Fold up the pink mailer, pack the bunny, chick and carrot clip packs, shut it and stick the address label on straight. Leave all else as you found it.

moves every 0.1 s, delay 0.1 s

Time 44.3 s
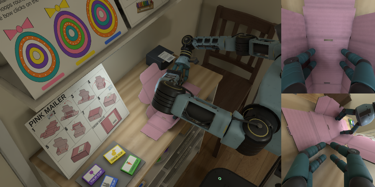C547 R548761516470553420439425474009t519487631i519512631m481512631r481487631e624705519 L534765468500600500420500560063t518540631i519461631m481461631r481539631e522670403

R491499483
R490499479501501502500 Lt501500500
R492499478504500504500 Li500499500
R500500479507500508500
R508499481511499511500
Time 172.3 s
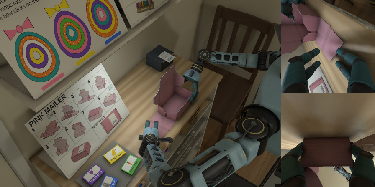C547 R552760490452558434581500441102t518437630i519555632m481554632r481435630e654725512 L511760434508562578494579438041t519528631i519472631m481472631r481528631e525683331

Ri502446494m502451495r501531505 L502500502r500501500
Ri502446494m502451495r501531505
Ri502446494m502451495r501531505
Ri502446494m502451495r501531505
Ri502446494m502451495r501531505
Ri502446494m502451495r501531505 Lt500499500
Ri502446494m502450495r501531505
Ri502446494m502450495r501531505
Ri502446494m502450495r501531505
Ri502446494m502451495r501531505 L502500502t500499500
Ri502446494m502451495r501531505 L503500503
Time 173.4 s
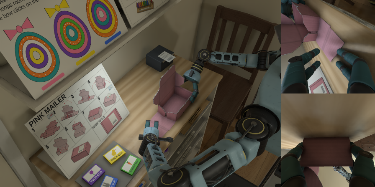C547 R552760490452558434581500441102t518437630i519554632m481553632r481435629e654725512 L511760434508562578494579438041t519529631i519472631m481472631r481529631e525683331

Ri502446494m502451495r501531505 L503498503
Ri502446494m502451495r501531505 L503496503
Ri502446494m502451495r501531505 L503492503
Ri502446494m502451495r501531505 L503488504t500497500
Ri502446494m502451495r501531505 L504486504
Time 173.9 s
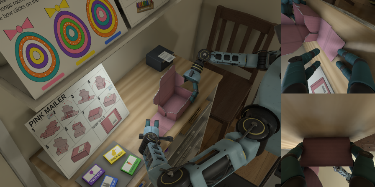C547 R552760490452558434581500441102t518437630i519554632m481553632r481435629e654725512 L512759435508562578494578438043t518531631i519472631m481472631r481529631e525682331

Ri502446494m502451495r501531505 L505486506t501496500
Ri502446494m502451495r501531505 L506487506t501495500
Ri502446494m502451495r501531505 L507487508
Ri502446494m502451495r501531505 L507488508t501494499e499497502
Ri502446494m502451495r501531506 L508489509e500501501
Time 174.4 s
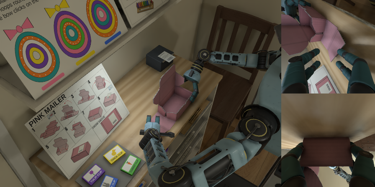C547 R552760490452558434581500441102t518437630i519554632m481553632r481435629e654725512 L513753436507562578494578438042t518530631i519472631m481472631r481529631e525679330

Ri502446494m502451495r501531506 L508490511
Ri502446494m502451495r501531506 L510490512
Ri502446494m502451495r501531506 L511491514e496499507
Ri502447494m502451495r501532506 L512492516500500500500t501500501e494499509
Ri502447494m502451495r501532506 L512495517498500500500t501502501e492499513
